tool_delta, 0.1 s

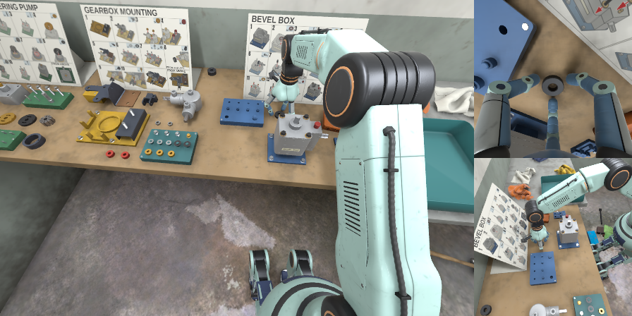R 173 542 554, 0 100 0, 100 0 -1, 49, tips 0 -33 146, 29 16 146, -28 16 147. Camera 560, 0 85 53, 100 0 0

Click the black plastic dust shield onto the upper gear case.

R500500504500500500501t500500500i500500500m500500500
